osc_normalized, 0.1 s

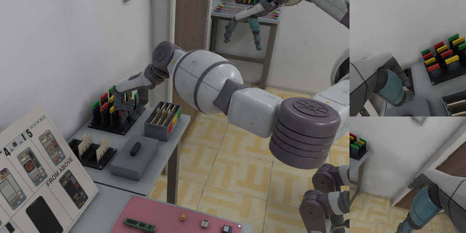R 601 -5 240, 0 0 -100, 100 0 0, 119, tips 21 -14 152, 30 130 154, 6 130 155. L 723 572 135, 7 3 -100, -90 -43 -7, 3, tips 21 -41 153, 24 -75 155, 9 -54 93. Base. Camera 84 1313 738, 45 -72 -53, -83 -55 4

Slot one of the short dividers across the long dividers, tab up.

[0.000, 0.000, 0.000, 0.000, 0.000, 0.000, -1.00, 0.000, 0.000, 0.000, 0.000, 0.000, 0.000, 0.000, 0.000, 0.000, 0.035, 0.134, 0.000, 0.000, 0.000, 0.000, 0.95, 0.000, 0.000, 0.000, 0.000, 0.000, 0.000, 0.000, 0.000, 0.000, 0.000, 0.000, 0.000]
